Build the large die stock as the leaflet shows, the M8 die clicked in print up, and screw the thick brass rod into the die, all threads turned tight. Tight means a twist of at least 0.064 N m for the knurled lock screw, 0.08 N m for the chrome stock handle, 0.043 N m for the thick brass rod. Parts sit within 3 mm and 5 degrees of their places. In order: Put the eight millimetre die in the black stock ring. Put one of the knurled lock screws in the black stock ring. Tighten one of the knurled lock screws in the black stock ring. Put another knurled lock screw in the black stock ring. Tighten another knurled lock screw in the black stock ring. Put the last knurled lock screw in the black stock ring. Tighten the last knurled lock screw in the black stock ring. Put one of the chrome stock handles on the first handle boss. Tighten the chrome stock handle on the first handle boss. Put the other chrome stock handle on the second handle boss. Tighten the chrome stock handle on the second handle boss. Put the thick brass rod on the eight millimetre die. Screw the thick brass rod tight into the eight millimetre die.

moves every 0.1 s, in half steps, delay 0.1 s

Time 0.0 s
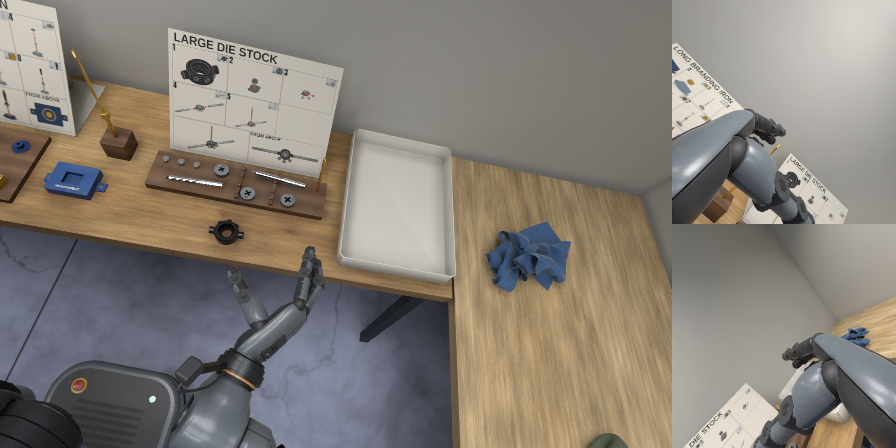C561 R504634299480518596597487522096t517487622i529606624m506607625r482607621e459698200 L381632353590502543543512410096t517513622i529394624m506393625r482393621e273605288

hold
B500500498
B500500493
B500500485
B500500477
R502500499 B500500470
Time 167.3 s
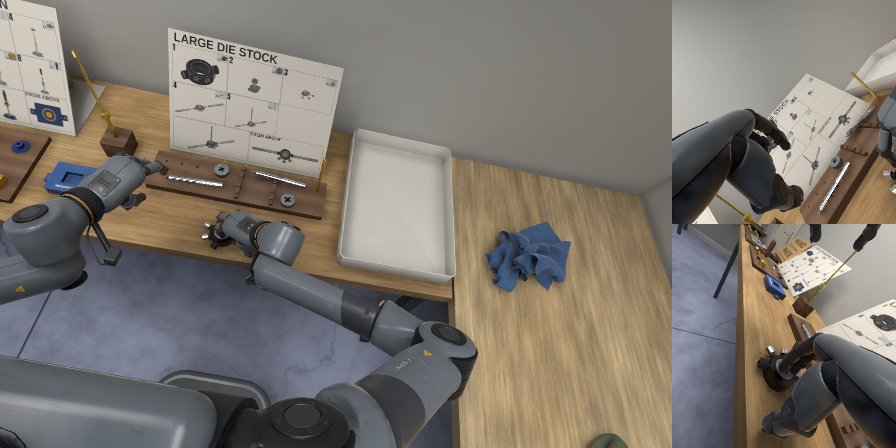C561 R480712343491599511422486561064t517508624i527582624m506596626r487540567e568639270 L439666350511585552459551425031t516487623i526421625m506456575r487460566e347647262

Ri500500501m500491499 L466518500483484488500e502508467
Ri500501501m500489499 L473516499487486490500
L480512501489490493500
Ri500501501 L487510503495494497500
Ri500502501 L493506504497496500500
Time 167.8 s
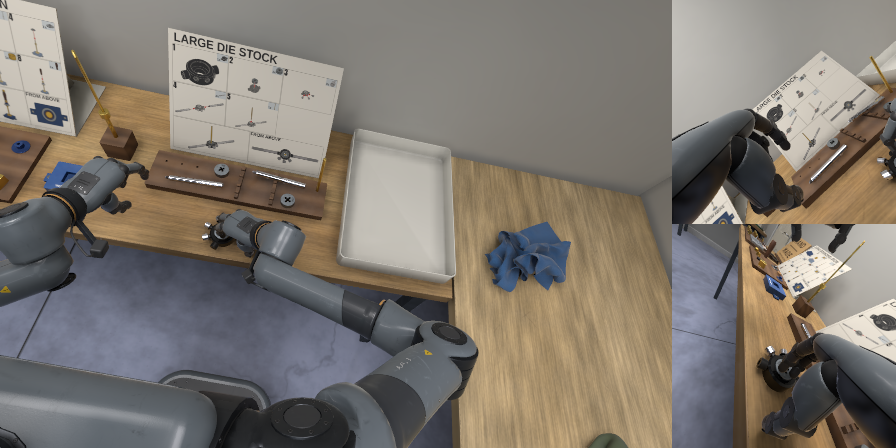C561 R480712343491599511422486561060t517508624i527583625m506586625r487540567e569639270 L432670349514590541474544414031t516486623i526421625m506456575r487460566e347649254

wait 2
Ri500503500
Ri500503500
Ri500504500
hold
Rm500499500 Lt500502501i500496501m500500503
Ri500504500 Lt500510501i501489501m500497519
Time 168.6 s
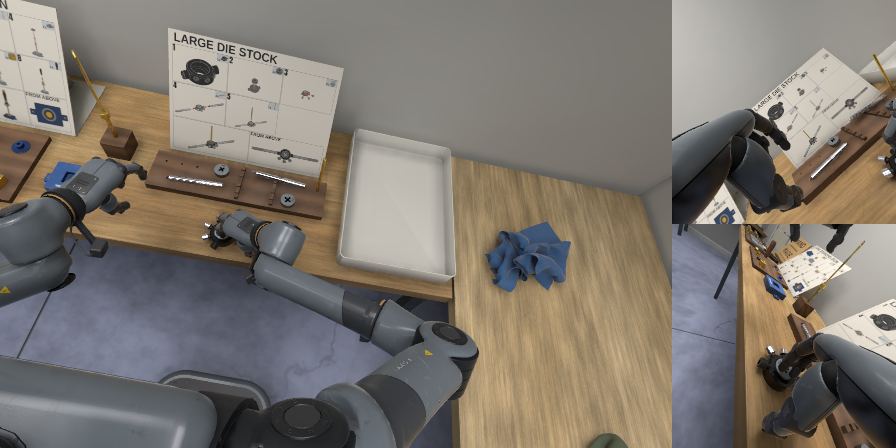C561 R480712343491599511422486561060t517508624i527583625m506586624r487540567e569639270 L431671349514590541475543413031t516487623i526421625m506456575r487460566e347649254

Ri500505500 L501502504499500498500t500519501i502479500m500476541
Lt501522498i502479498m500453544
Lt501517497i501487498m500441529
Li501492498m500464511
Ri501506501 Lm500478501
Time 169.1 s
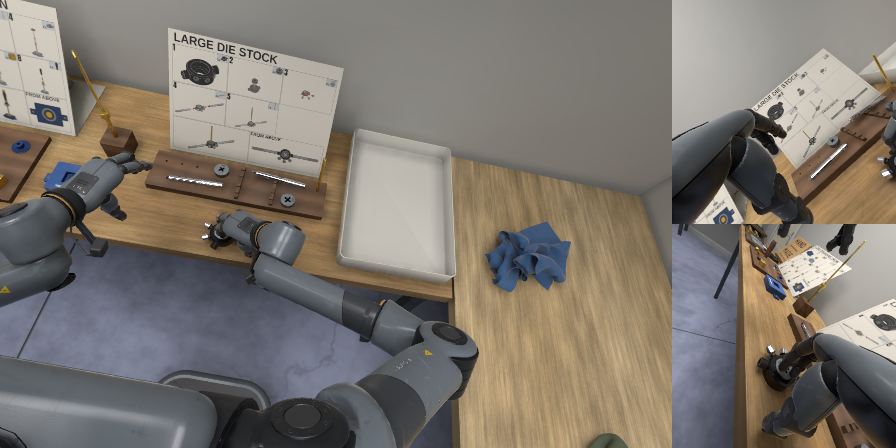C561 R480712343491599511422486561060t517508624i527584624m506586624r487540567e569639270 L431671349514590541475543413092t517510622i529397624m506406625r487460566e347649254

Rm500498501
hold
hold
Ri501507500
Rm500497500
hold
hold
Ri501508500
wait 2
Ri501509500
R503518503 L504508505500498500500t500488502i500504501m500504500
R501506502 L520520502500494500500t500482502i499510501m500510500
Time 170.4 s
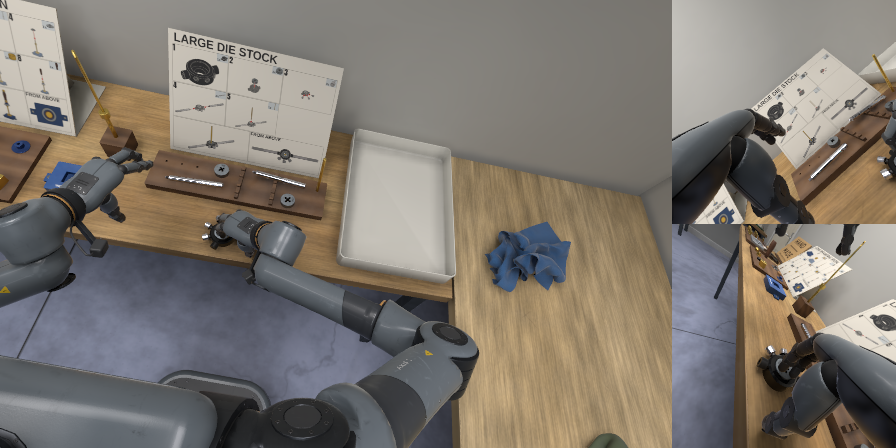C561 R480712343491599511422486561060t517508624i527584625m506586625r487540567e569639270 L431671349514590541475543413096t517513621i529394623m506393625r487460566e347649254

R500492503t500502500i500497500m500494500 L534532500500490500500t500482502i499511501m500512500
R500474500t500508500i499490500m500490500 L544534497500490500500t500486500i499513500m500511500
R501458502499502498500t500510500i499490500m500488500 L548534492501490502500t500487500i499512500m500512500
R501454507500508500500t500510500i499490500m500488500 L546534490501488502500t500487500i499512500m500512500
R502460519501520504500t500509500i499488500m500493500 L545534492500488500500t500486500i499512500m500512500
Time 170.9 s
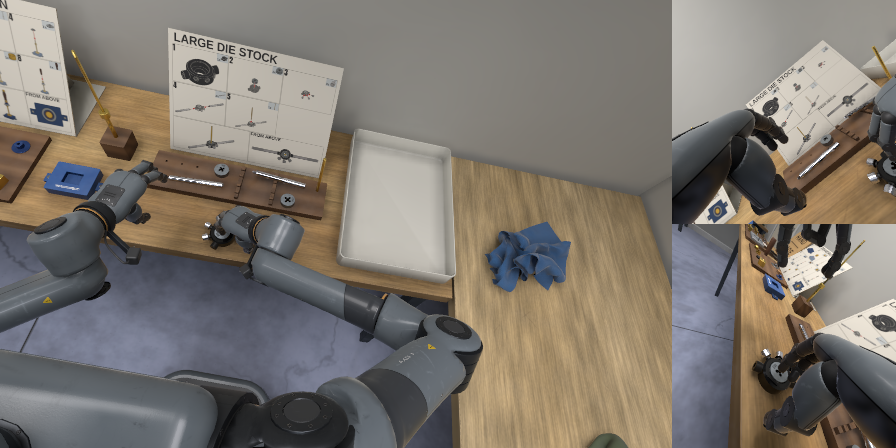C561 R480707343494599509422489562048t517514624i527582625m506576625r487540567e570636271 L440678349510590542482543412064t517490624i527411625m506408625r487460566e358660254

R505478540500538510500t500510500i499488500m500495500 L545536494500488500500i499512500m500512500
R511490558502552512500t500501499i500499499 L546538496500488500500t500498500i499512500m500512500
R518494566502556512500t500506499i500498499m500494499r500500498 L545538494500488500500t500499500i500505500m500511500e549524509
R528496568502552512500t500503500i500496500m500498500r500500501 L543536493500490500500t500499500i500505500m500506500
R537496573502548509500t500504500i500496500r500501500 L543534496500490500500t500497500i500503500m500504500
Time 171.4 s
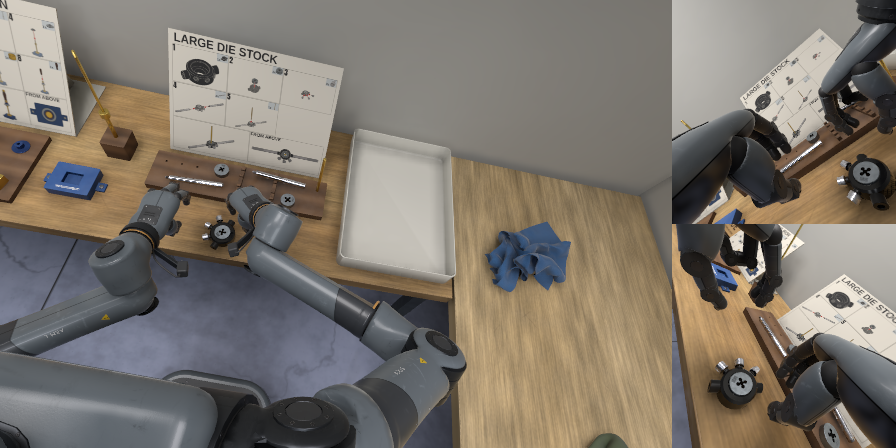C561 R483700355489599513452484586029t517524623i526572624m506567625r487540566e565646267 L453688347505590543493543410035t517478624i526428625m506427625r487460566e373669255

R547496576504542507500t501506498i500495499m500498499r500500499 L545536494498488501500t500496499m500503499
R555496579504538507500t500499500i500499500m500501500r500500501e474514516 L546536493498488501500t499500500m500501500
R562498581502538509500t500499500i500499500r500500501e477506522 L545536494500488500500t499500500
R562496581504538507500r500500501 L545536494500488500500
R555500574502534506500 L540534495500490500500
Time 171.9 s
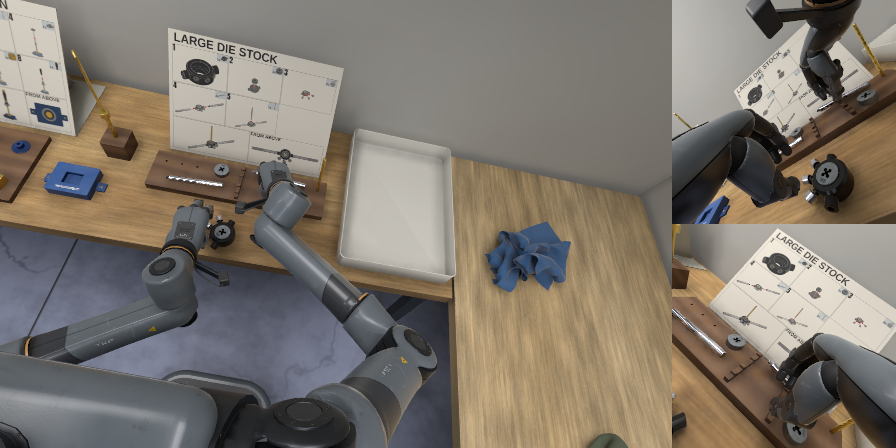C561 R496699377487597518491480598022t517528623i525566624m506566624r487540567e557652270 L465698345499590543503543410029t517476623i526431625m506431625r487460566e388674257

R544506560501526504500 L535528495500492500500e536504512
R530516540503518503500 L525520495500494500500e521500519
R515530519 L512510498e509500514
R505532506 Le501500504
R500518500 L499500498
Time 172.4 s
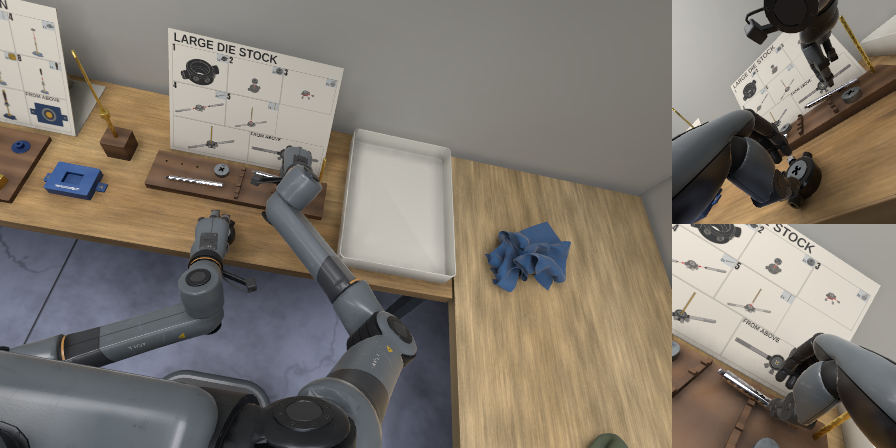C561 R506703390487597522512479597023t517527623i525566624m506566624r487540567e550654275 L473704344496590543509543410029t516476623i526431625m506431625r487460566e396675260

hold
hold
hold
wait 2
L500498497
hold
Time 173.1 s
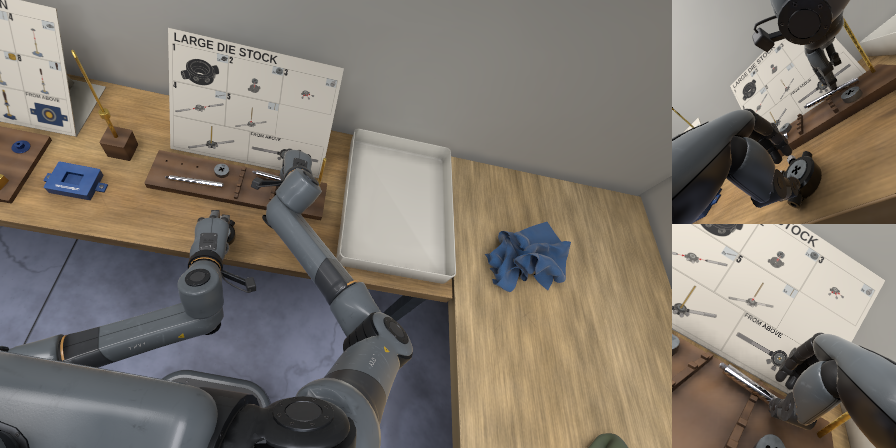C561 R506705390487597523512479597023t517527623i525566624m506566624r487540567e549654275 L473704344496590543509543410029t516476623i526431625m506431625r487460566e396675260

hold
hold
R496512501500502500500t500498500i500502500m500502500 L500512500500498500500
R493522501 L497524500
R492528499499500498500i500502500 L497530500
R493526498t500503500i500498500m500497500 L499528498500498500500
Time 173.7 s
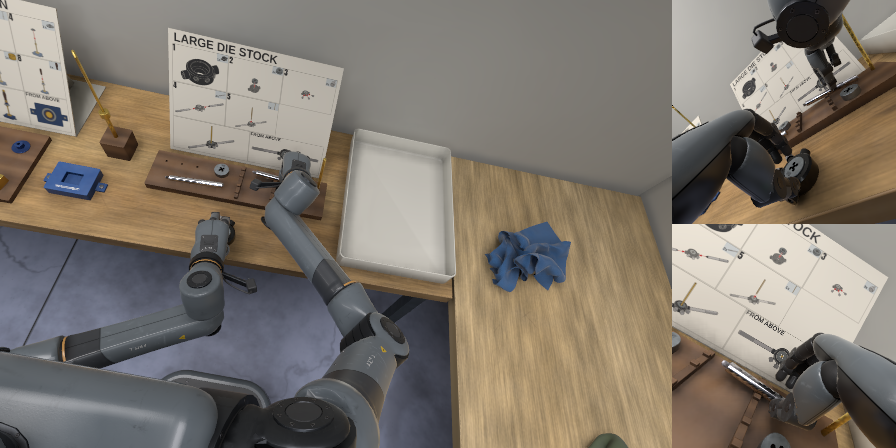C561 R506708390488597523513479597025t517526623i525567624m506568625r487540567e547655275 L473707344496590543510543410029t516476623i526431625m506431625r487460566e396675260

R496514498t500505500i500496500m500495500 L500522500
Rm500495500 L500514500500502500500
R500500500t500504500i500496500m500495500 L497508500500514500500
Rt500503500i500496500m500495500 L492508499500528500500
Rt500503500i500496500m500495500 L488506502500538500500
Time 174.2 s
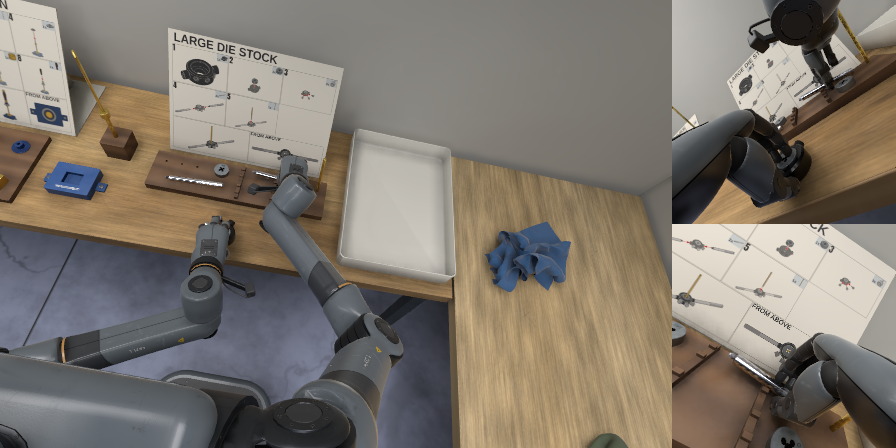C561 R505711390488597522513479597017t517530623i525564624m506563625r487540567e546656275 L473711344497590544506544410029t516476623i526431625m506431624r487460566e395675260

Rt500503500i500496500m500501500 L487506503498544501500e421478521
Rt500499500i500496500 L485506504497552500500e412468531
Rt500506498i500497499m500495498 L482506507497560500500t499499500e407456538
Rt502520493i499491496m500488495r500500497 L479506509498566501500e409444547
Rt504533485i499484493m500482492 L480506511500568500500e419438556
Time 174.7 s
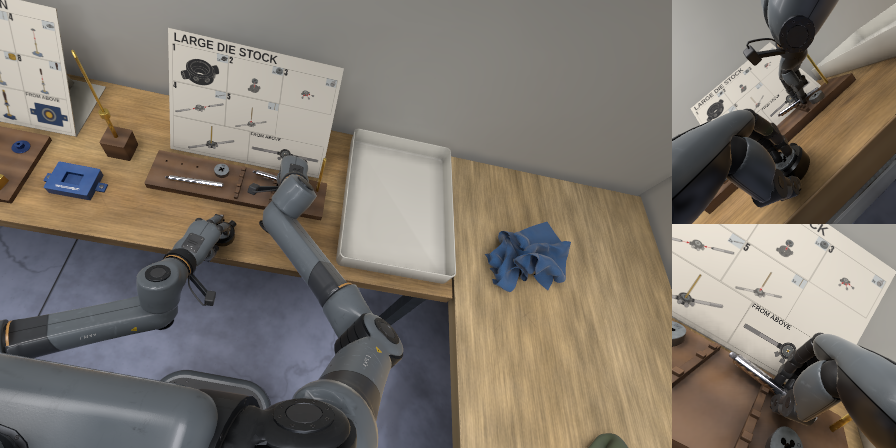C561 R505711390488597522513479597012t517532623i525560625m506561625r487540567e546656275 L471711344516590541467544417029t518476624i526431625m506430624r487460566e373667266

Rt505535483i499483493m500483492r500500497 L482506512500566500500t498499500
Ri499483493r500500497 L486506514498564501500
Rm500483491r500500497 L489506515497556500500t497500500
Rr500500497 L489506512497548500500m500502500
Rr500500497 L492506509498542501500
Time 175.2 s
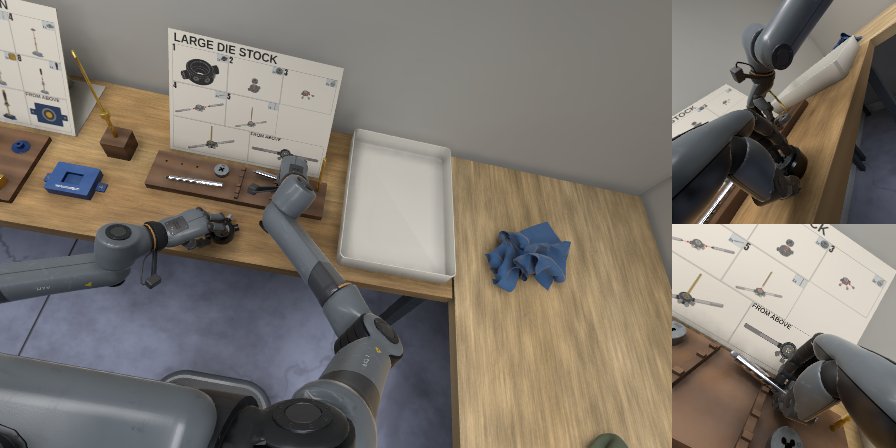C561 R505711390488597522513479597007t517535623i525559624m506558624r487540562e546657275 L468711346537589526426545451029t518475624i526431625m506430625r487460566e359653280

L495506509498534501500
Rr500501497 L497506505498520501500t497500500
Lm500503500
hold
Rr500501499
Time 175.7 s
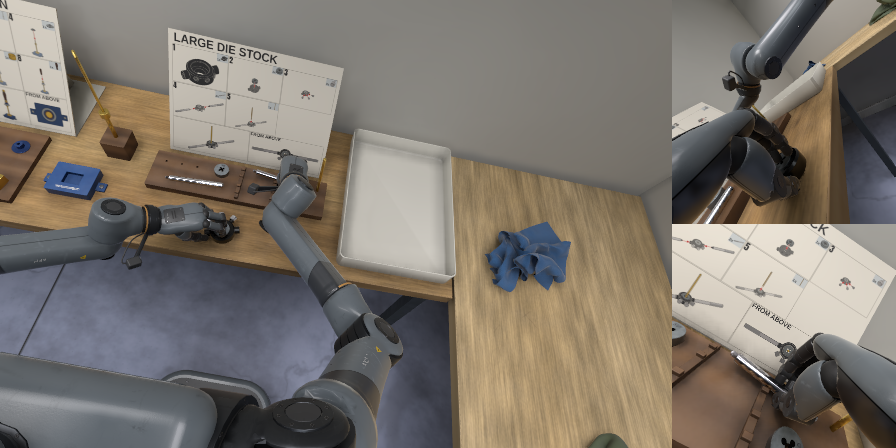C561 R505711390488597522513479597007t517535623i525559624m506558624r487541558e546657275 L467712347542589516416545471029t517475624i526431625m506430625r487460566e358648287

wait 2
L500494500t498506499i500495500m500498500
L501482502498502504500t498514499i501489500m500490500
L505480506498504507500t499522499i501485500m500483500
L507488505496504511500t501520500i502483500m500481500
L507494505495504512500t502517500i502482500m500482500
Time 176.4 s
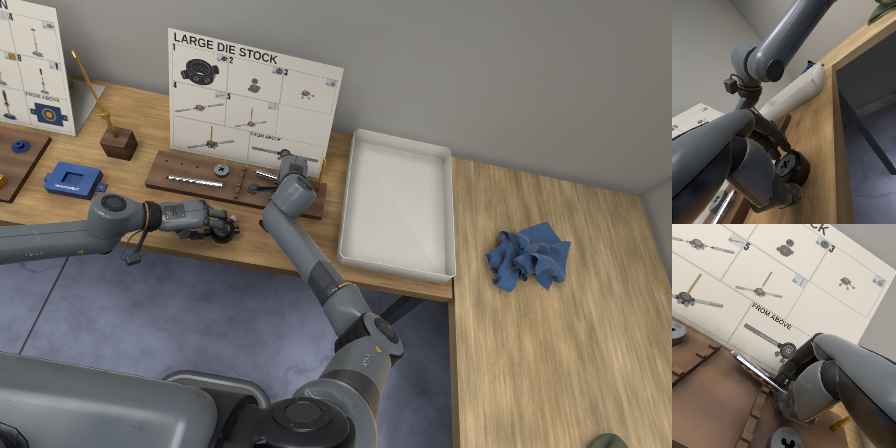C561 R505711390488597522513479597007t517535623i525559624m506558624r487542557e546657275 L467709347540591515414542471050t515487623i526421625m506421625r487460566e357643292

L507496505495504512500t502515500i502482500m500482500
L507498505496504514500i501490500m500487499
L507496505496506514500i500495500
L508496506496506514500i500498500m500497500
L508498506496504514500m500499500
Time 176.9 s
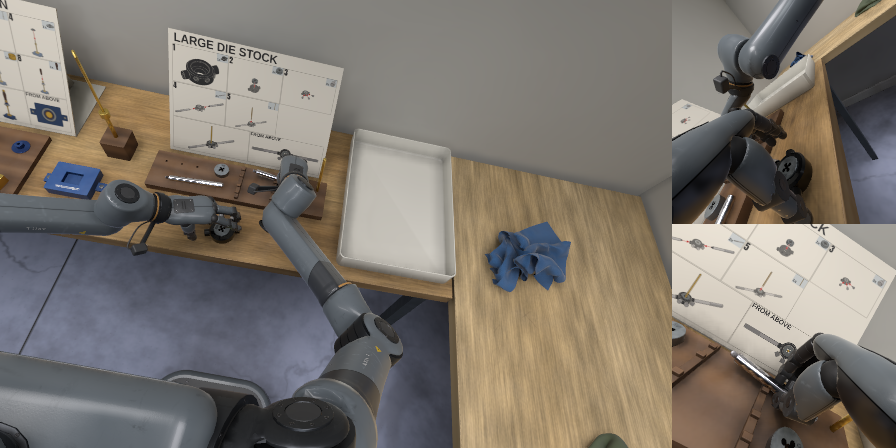C561 R505711390488597522513479597007t517535623i525559624m506558624r487542557e546657275 L469709348528595509408530474095t517509623i529399625m506397624r487460566e361630306

L509498505496504514500
L507498505496506514500
L507496505495506512500
L509496505495504512500
L509498505496504514500
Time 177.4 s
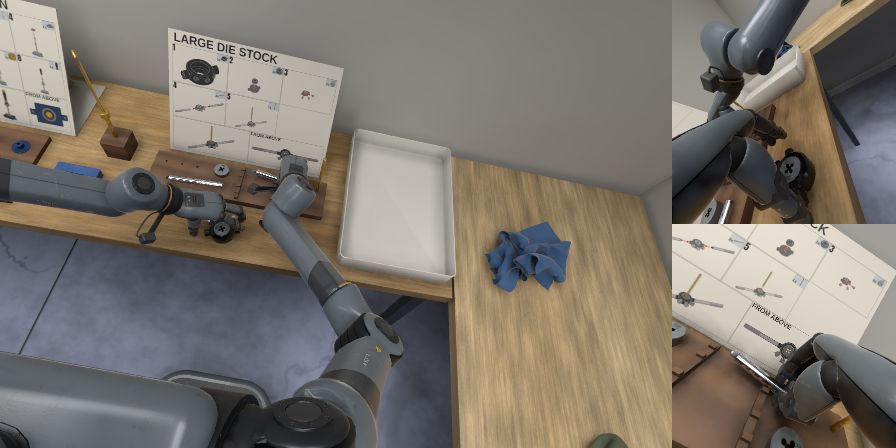C561 R505711390488597522513479597007t517535623i525559624m506558624r487542557e546657275 L470709349516599504404517477095t517509623i529399625m506397624r487460566e370617317

L508498506496504514500
L507498505496504514500
L505502503497504513500
L504512505498504510500
L504520502
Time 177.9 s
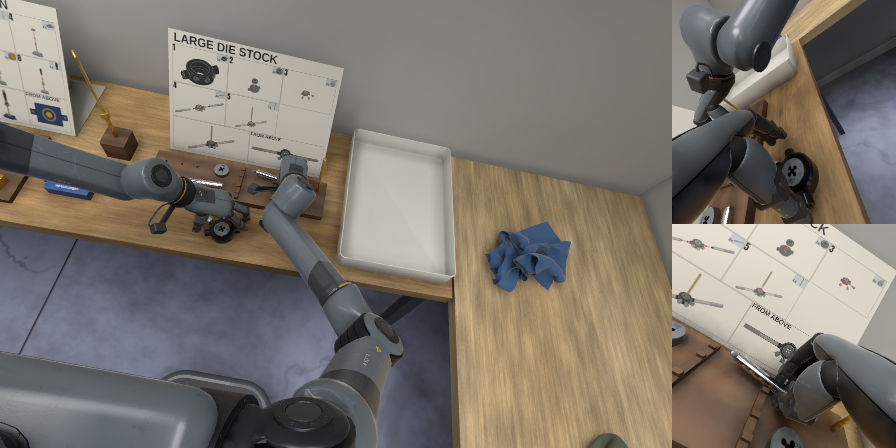C561 R505711390488597522513479597007t517535623i525559624m506558624r487542557e546657275 L471709350503600501402503481095t517509623i529399625m506396624r487460566e381606324

L501528502
L500530500
L500520500
L500506500500500500500
hold
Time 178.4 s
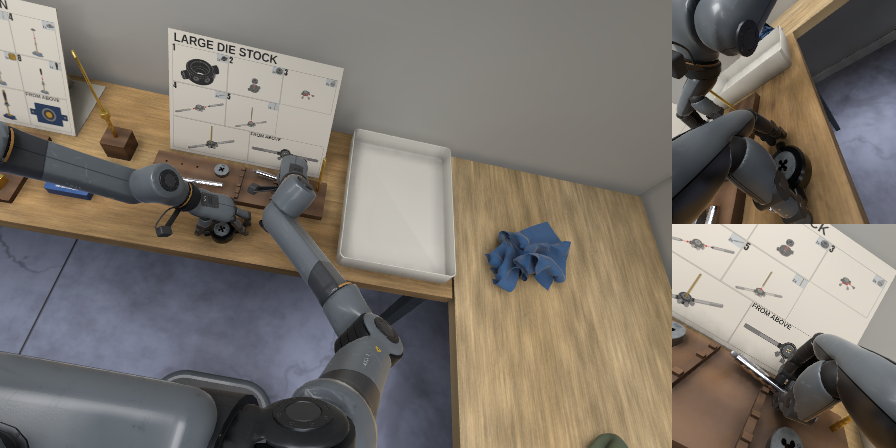C561 R505711390488597522513479597007t517535623i525559624m506558624r487542557e546657275 L472715350501600500402501482095t517509623i529399625m506396624r487460566e384611324

Lt500495500i500501499m500503500
Lt500493500i499507499m500509500
Li499509499m500512500
Lt500494500m500505500
Lt500497500i500497499
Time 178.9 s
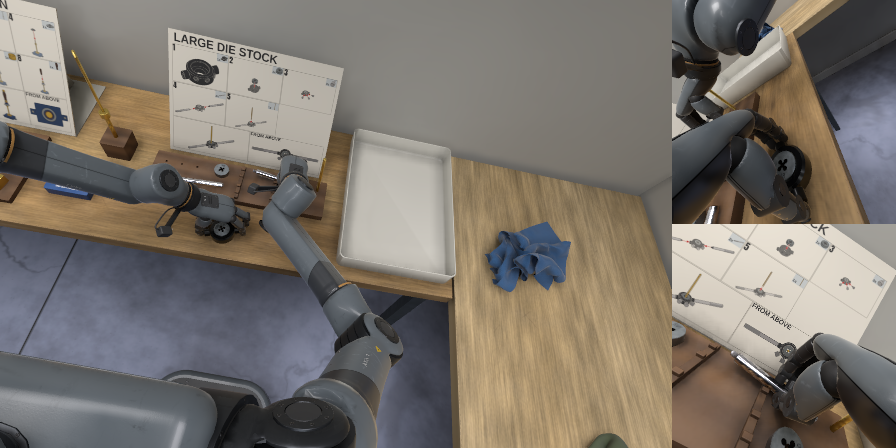C561 R505711390488597522513479597007t517535623i525559624m506558624r487542557e546657275 L472715350501600500402501482081t517504623i528406625m506406624r487460566e384611324

Lt500492501i500499501m500501500
Lt500487501i500503501m500505500r500500497
Lt500484501i500506501m500507500
Lr500500497
Lt501484501i500507501m500508500r500500497
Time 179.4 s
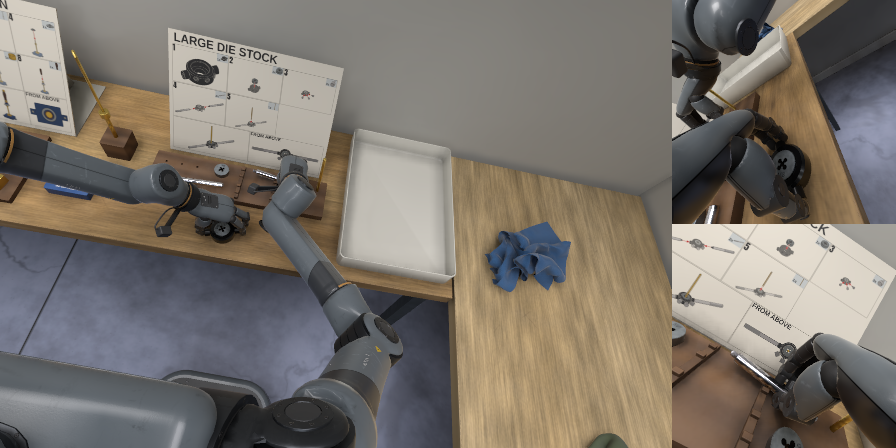C561 R505711390488597522513479597007t517535623i525559624m506558624r487542557e546657275 L472715350501600500402501482078t516500623i528405625m506406624r487460564e383611324

Lr500500497
Li499508501r500500497
Li499510501m500501500r500500497
hold
Lt502488500m500499500r500499498
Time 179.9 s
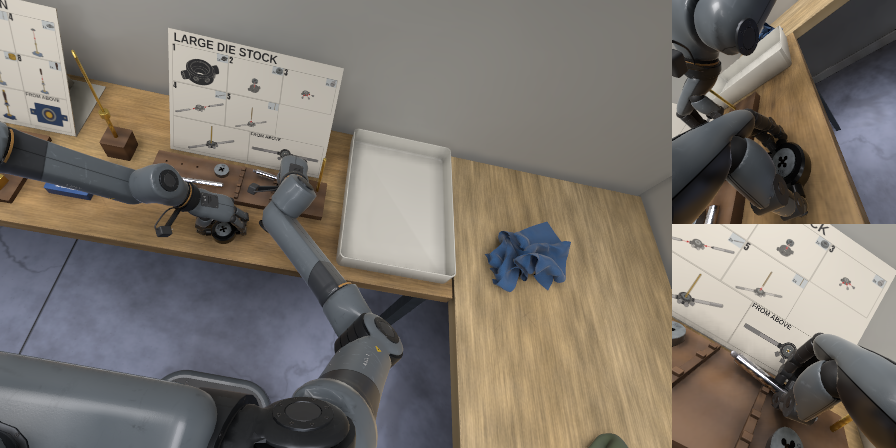C561 R505711390488597522513479597007t517535623i525559624m506558624r487542557e546657275 L472715350501600500402501482073t516498624i528403625m506412624r487460559e383611324

L503500497500504500500t502489501i499509501r500499498
L503500495500508500500m500499500
L502500493498514501500t502490501i499507501r500499499
L502500490498520501500t502489500i499510501
L504500489500522500500t502488500i499511501r500498499
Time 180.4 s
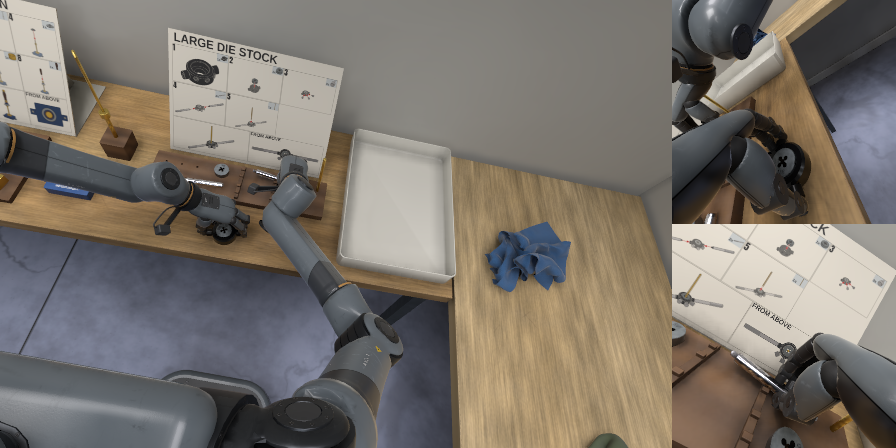C561 R505711390488597522513479597007t517535623i525559624m506558624r487542557e546657275 L472715350501600499401501490074t516497624i528403624m506411624r487459557e384612324

L504500489500522500500m500501500
L504500489500520500500i499510501
L504500492500516500500t502490500i499508501m500499500e500510497
L503498495500512500500t502491501i499507501e502508499
Lt502493501i499506501m500498500
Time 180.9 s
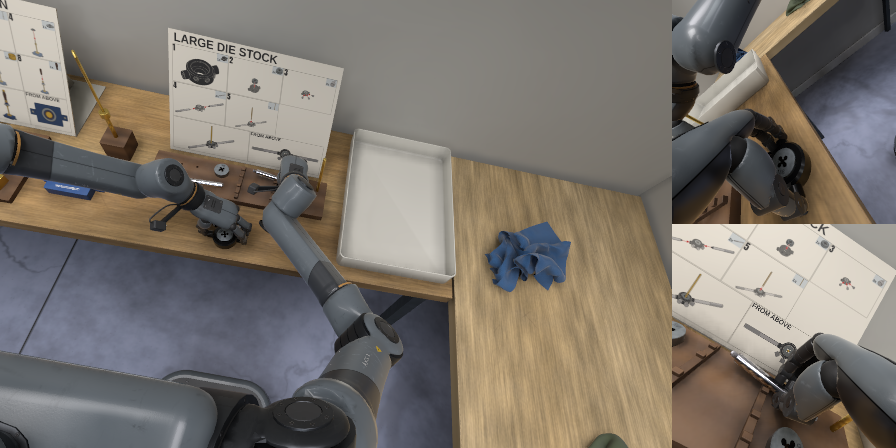C561 R505711390488597522513479597007t517535623i525559624m506558624r487542557e546657275 L473715347501600500400501508074t517497624i528403624m506412624r486457556e384614324

L500500500t501496500i500504500m500499500
Lt499500500i500501500m500501500
Lt500501500i500499500m500501500
Lt500501500i500499500m500499500
Lt500502500i500498500m500497500
Lt500503500i500498500m500496500
Lt500509500i501493500m500487500r500502504
Li500495500m500485500r500503506
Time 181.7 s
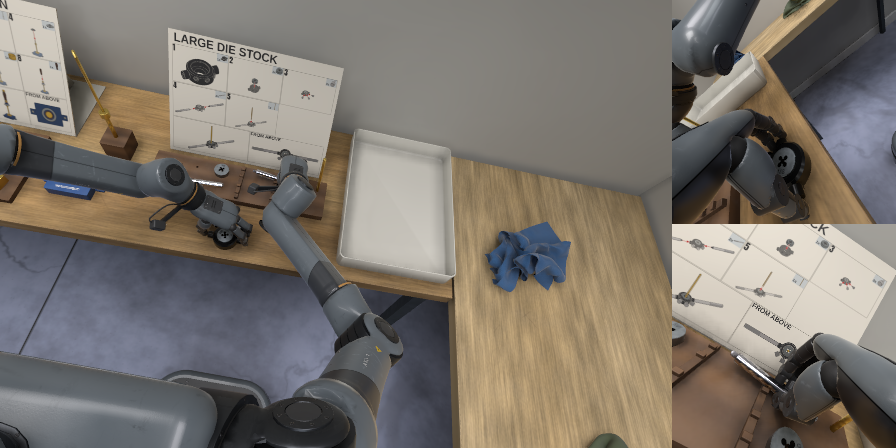C561 R505711390488597522513479597007t517535623i525559624m506558624r487542557e546657275 L473715347501600499400501509082t516502624i529399624m506408624r486457556e384615324

Li500498500m500490500r500502507
Li500503501m500498500r500501506
L500490500r500500504
L500472500r500500503
L500462500
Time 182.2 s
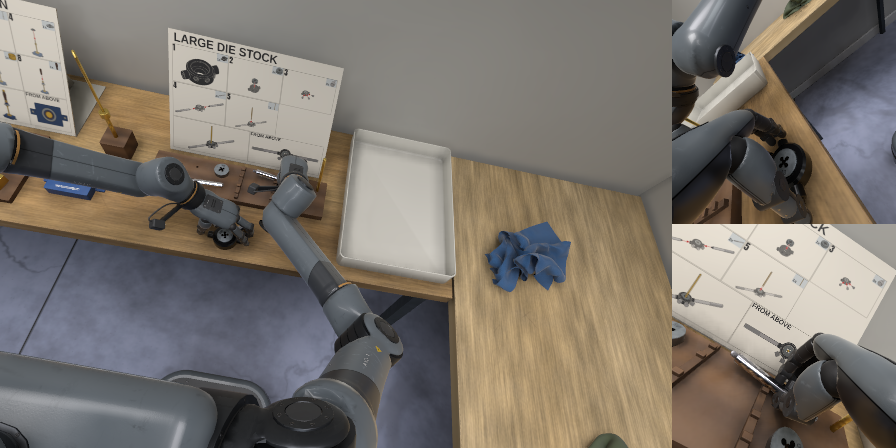C561 R505711390488597522513479597007t517535623i525559624m506558624r487542557e546657275 L473714347501600499400501509095t516508623i529397624m506397625r487460565e384614324

L500462500
L500472500
L500486500
hold
hold
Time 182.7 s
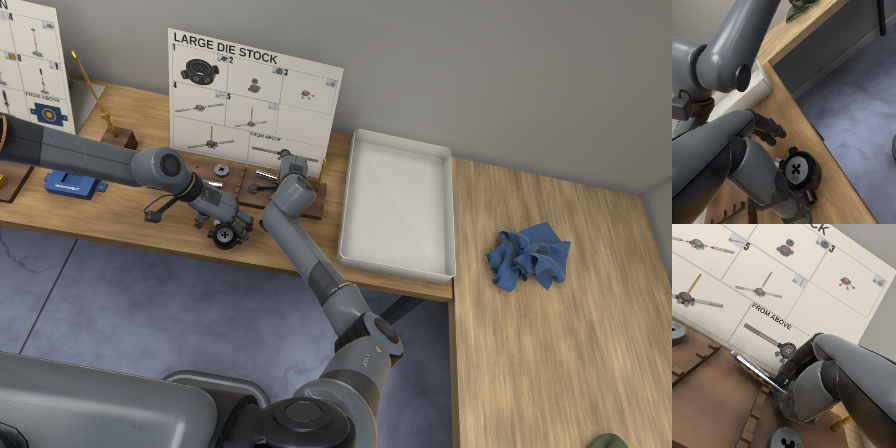C561 R505711390488597522513479597007t517535623i525559624m506558624r487542557e546657275 L473706347501600500400501509095t516508623i529397624m506397625r487460566e383607325

hold
R500480500 L499502498500496497500t500493500i499507500m500506500
R502462499 L496502498502492493500t500487500i499512500m500511500
R502458490500500500500 L495500497502490490500t500487500i499512500m500512500
R508466475497500500500 L493500495502490490500t500489500i499511500m500512500
R519484448495500497500e540492467 L495500497502490490500t500488500i499512500m500512500
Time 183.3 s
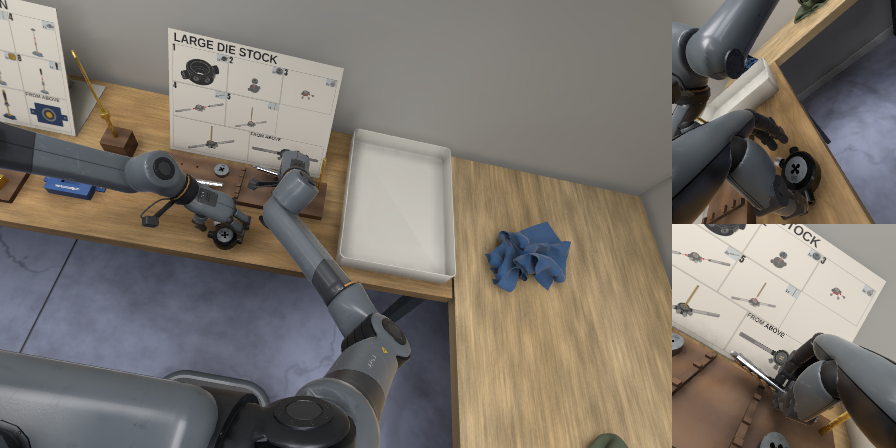C561 R505704389489597522513480597007t517535623i525559624m506558624r487542557e548655275 L473707347507600501400507503070t517496624i528410625m506408625r487460566e379609323

R532502422493500495500e551494445 L496500495502490490500t500486500i499512500m500512500
R537510410492500496500e552496434 L496502495502490490500t500487500i499512500m500512500
R536510408491500495500e548492432 L496500495502490490500t500490500i499512500m500512500
R532512406491500495500e543488433 L495500497502490490500t500502500i500501500m500501500
R523514408488498495500 L495502497501490492500t501497499i500503499m500503499r500500499
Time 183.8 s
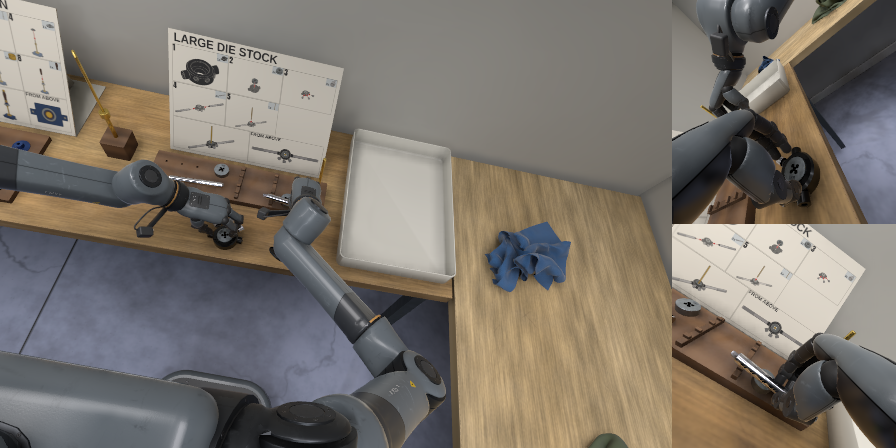C561 R514705366493599515512486598007t517535623i525559624m506558624r487542557e561654260 L472706346515599504401516494035t517479624i526428625m506427625r487460566e372615319

R501518413486498493500 L495502497501490492500t500498500i500503500m500504500r500500501
R479522418482500491500 L496500498502490490500m500505500
R465526433482500491500 L495502497502490490500t500497500m500504500r500500501
R461528452486498493500 L493502498502490490500t500496500r500500499
R467532475 L495502497502490490500t500499500m500501500r500500499
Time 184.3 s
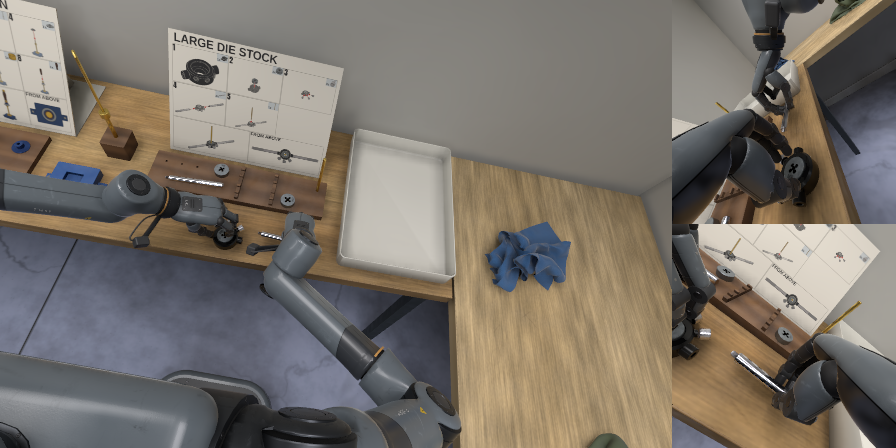C561 R511711345500600502511498599007t517535623i525559624m506558624r487542557e565653248 L471707345524597507404524484030t517477623i526431625m506430624r487460567e365622313

R475530495 L497502497502490490500t500497500i500502500m500502500
R477518501 L497502497502490490500t500501500i500499500m500500501
R478506502 L496502495502490490500t500501500i500499500
R486500501t505532484i499482492m500482490r500501499 L495500497502490490500t500501500i500499500m500499500
L495500497502490490500
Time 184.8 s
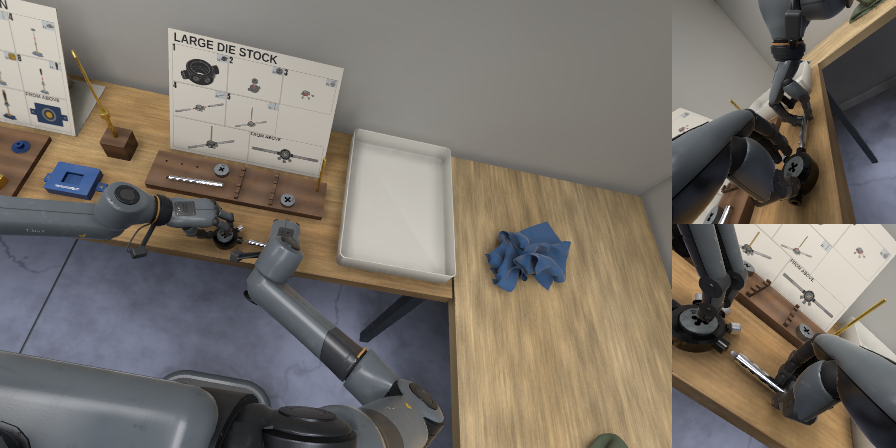C561 R505716343500600500510500599007t517535623i525559624m506558624r487542557e560658249 L470707345532594511409534476029t517476624i526431625m506431625r487460566e360631304

L496502495502490490500
L497502497502490490500
L497504497502490493500
L497506497502492493500
L496514498502494493500
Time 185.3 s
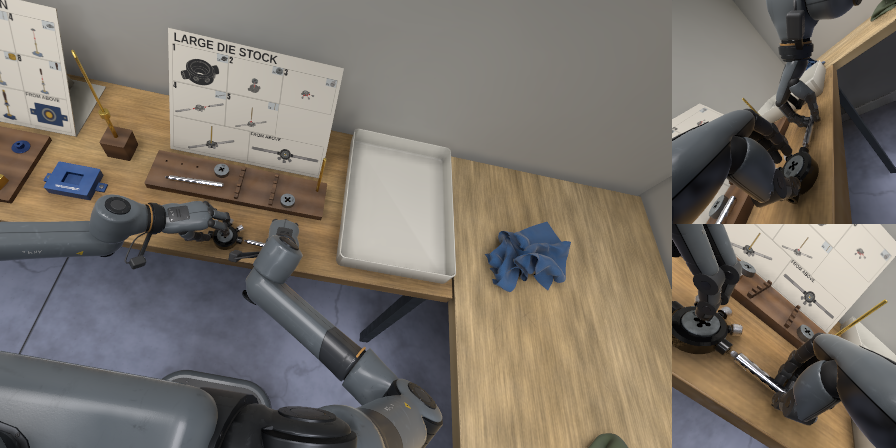C561 R505716343500600500510500599007t517535623i525559624m506558624r486543556e560658249 L469707345538591516415541468029t517476624i526431625m506431625r487460566e357640294

L496522498502496496500
L499524498
L502520499
L500518500
L498518501
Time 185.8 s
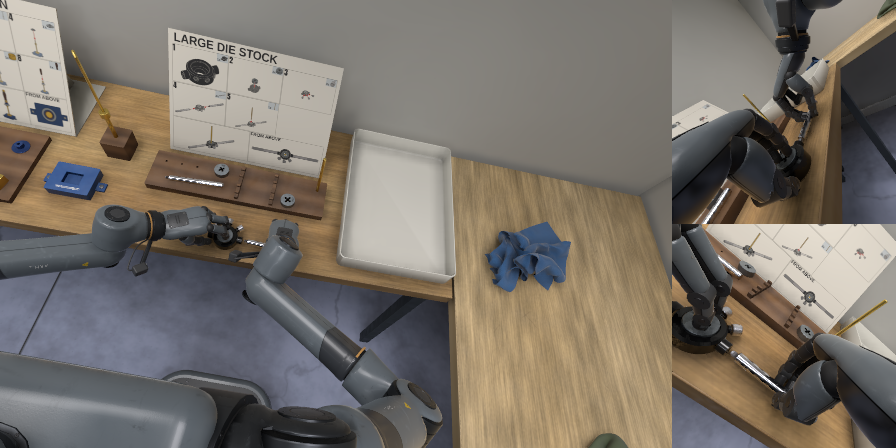C561 R505716343500600500510500599007t517535623i525559624m506558624r486543556e560658249 L469712345541590518417544467028t517476624i526431625m506431624r487460566e358648287

L498518501
L500518500m500500501
hold
Li500501500
Lm500500502
hold
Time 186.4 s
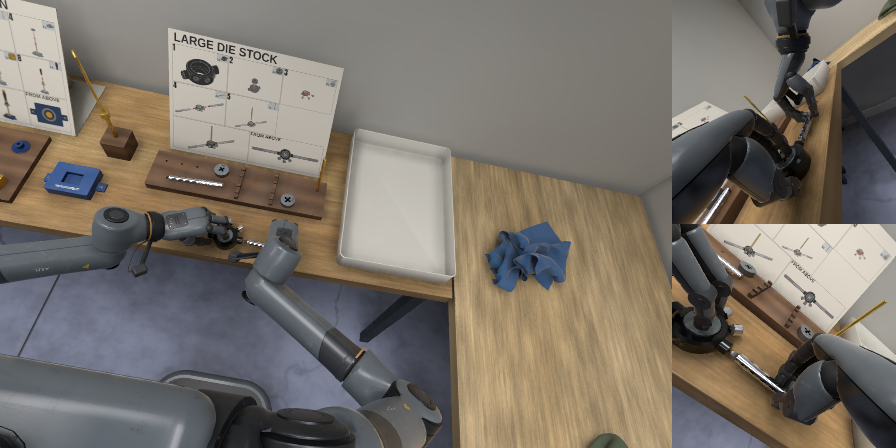C561 R504716343501600500510500599007t517535623i525559624m506558624r486543556e560658249 L469712345542589519418546467029t517476623i526430625m506431624r487460566e359650285

Li500501500
Lm500500502
R503500503
R504502505 Li500501500
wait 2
R500500503 Lm500499503
hold
R500500503 L498520501
R498498501 L498524501
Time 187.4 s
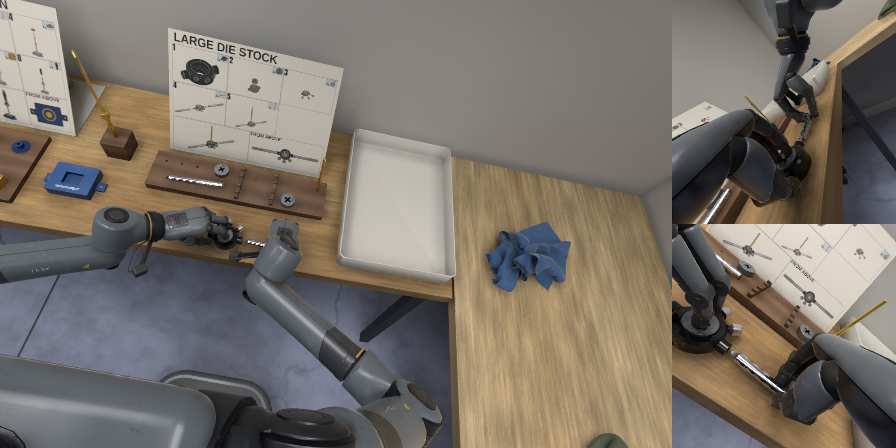C561 R505716343501600500510500599007t517535623i525559624m506558624r486543556e560658250 L469711345542589519418546467028t517476623i525431625m506432624r487460566e359650285

R497498500 Li500499500
hold
Lm500498502
hold
Lm500498503
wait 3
R498502504
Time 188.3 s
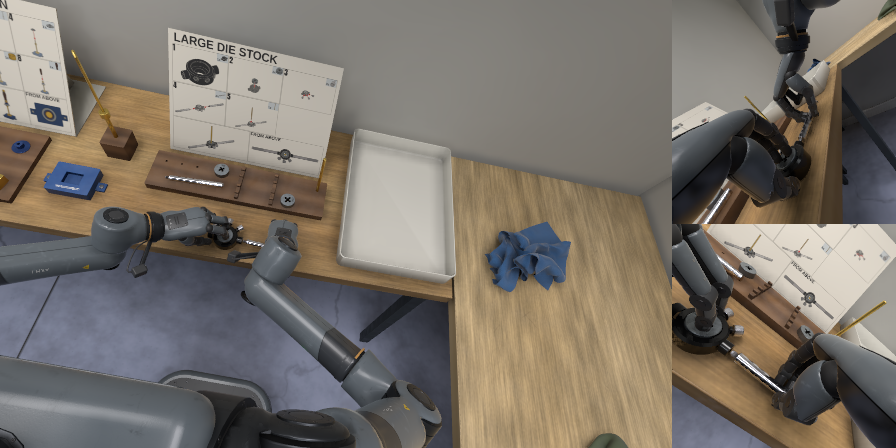C561 R504716343501600500510500599007t517535623i525559624m506558624r486543556e560658250 L469712345542589520418546467029t517476623i526431625m506431624r487460566e359650285

R497502505
R494502505e498498510
R491500505 Lm500498503
R491500505
hold
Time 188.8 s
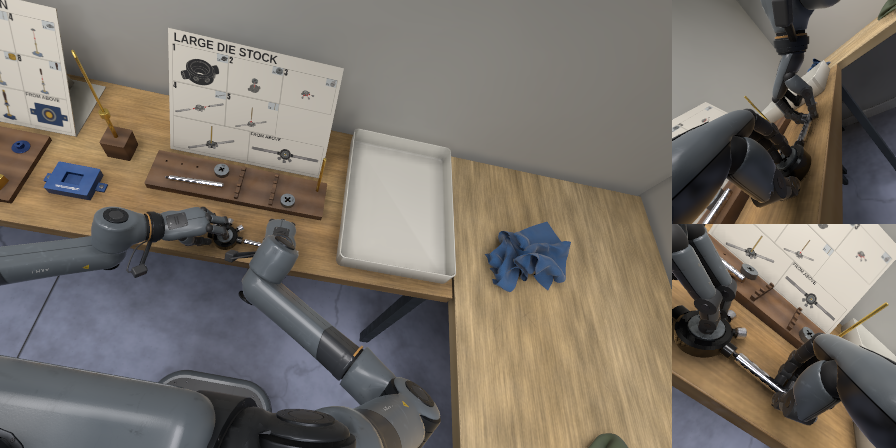C561 R502716343501600500510500599007t517535623i525559624m506558624r486543556e559658251 L469712345542589520418546467029t517476623i526431625m506431624r487460566e359650285

R498498504500500500500
R498498504
hold
hold
R499498506488500502500
R499498508477500503500
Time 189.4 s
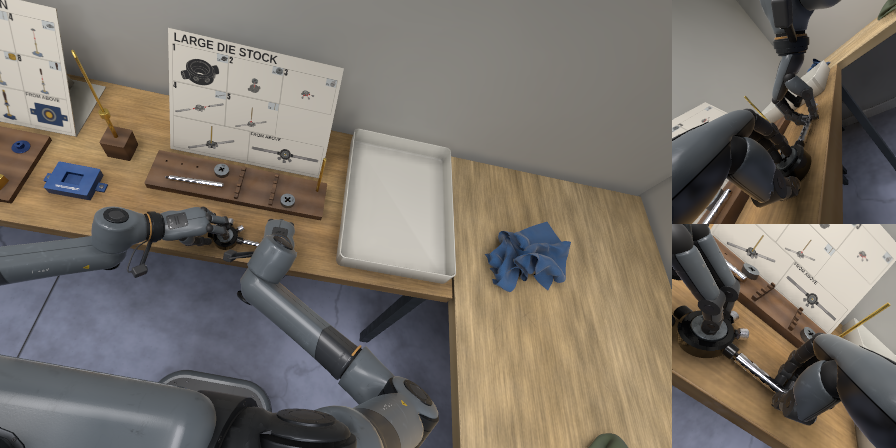C561 R502716343501600499511501599007t517535623i525559624m506558624r486543556e559658251 L469712345542589520418546467029t517476623i526431625m506431625r487460566e359650285

R499500511473500504500
R500500510474500506500t504525490i499487495m500486493
R499500508483500504500t501509498i500496499m500495498
R498500504t500499500i500501500m500501500
Ri500502500 Lm500498502
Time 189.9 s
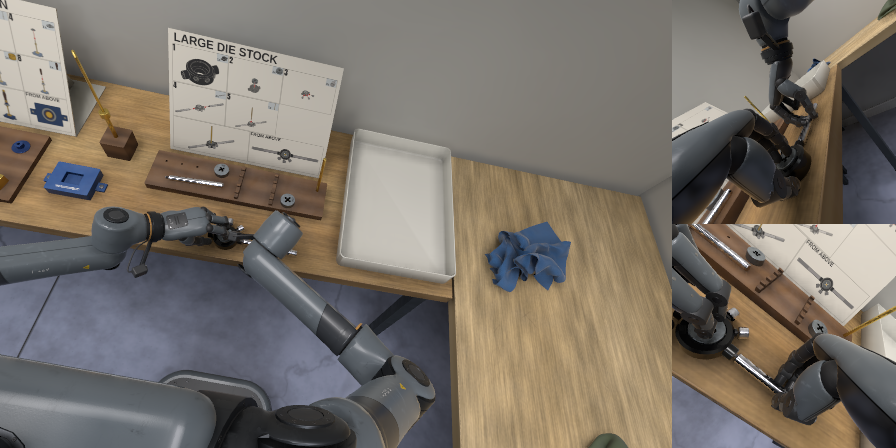C561 R502716344497598479510521597009t516533623i525559624m506558624r486543556e558657259 L469712345542589520418546467029t517476623i526431625m506431625r487460566e359650285

Rt500499499i500502500m500502500
Rt500498500i500502500m500502500
Rt500494500i501505500m500506500r500499502
Ri501506500m500507499r500499505
Rm500505500r500499505 Li500501500m500500502
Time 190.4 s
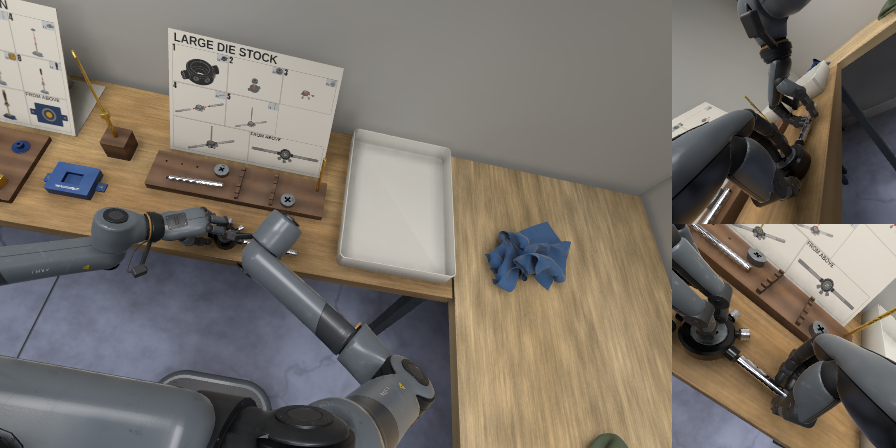C561 R502716344497598479510521597018t516529623i525564624m506564624r486543557e557657259 L469712345542589520418546467029t517476623i526430625m506430625r487460566e359650285

Ri500501500r500499505
R503500503t501496501i500503501m500503501r500499505
R501482504500500497500t501491500i501508500m500509500r500499505
R500466503502496493500t500486500i501514500m500514500r500499504
R498470501508482481500t500483500i502517500m500517500 Li500501500m500500502
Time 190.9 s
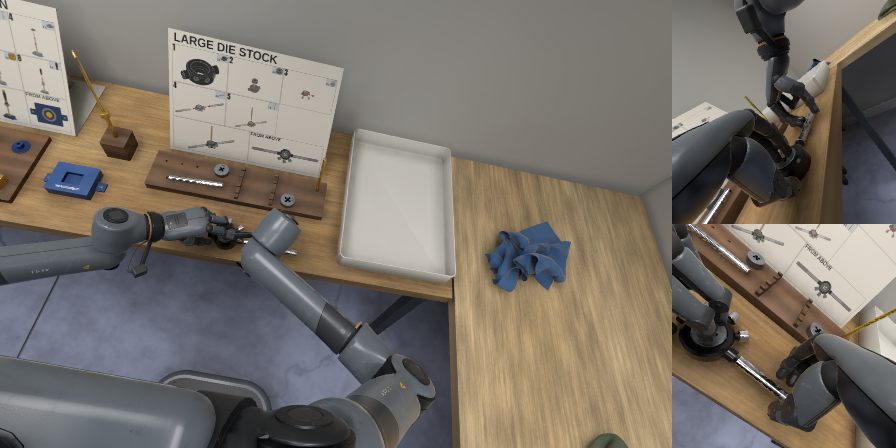C561 R502713344499598480510520597034t517521623i526572625m506572625r487541565e558657259 L469712345542589519418546467029t517476623i526431625m506430625r487460566e359650285

R496484501510468465500t500482500i502518500m500518500
R494490499514462457500t500481500i502518500m500518500 Lm500501502
R492492496516458453500t500482499i501514500m500518500e505484525
R493496495517456452500t500485498i501511500m500515500e505484525
R495496497517458452500e502486522
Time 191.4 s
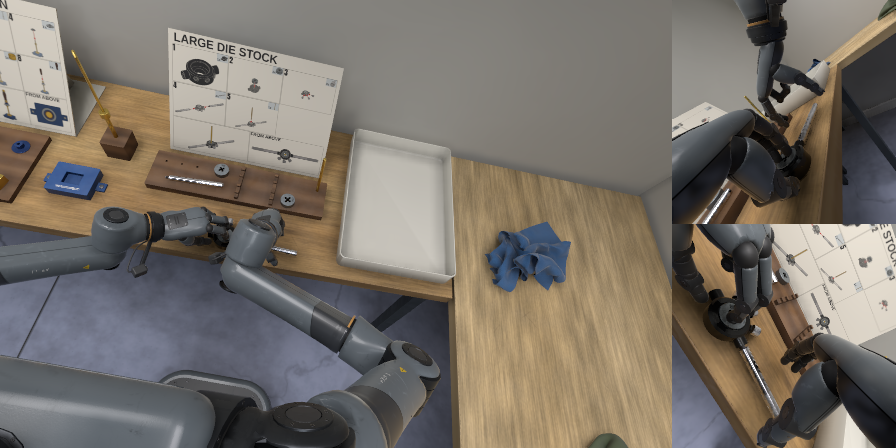C561 R501708343538593499482508598090t517494623i528599625m506600625r487540567e559653264 L469712345542589519418546467029t517476623i526431625m506430625r487460566e359650285

R496496495517458452500i501505499
R496496495516458450500i500503499
R497498497515458452500t500499500 Li500501499
R497498497516456453500
R501500494517456452500
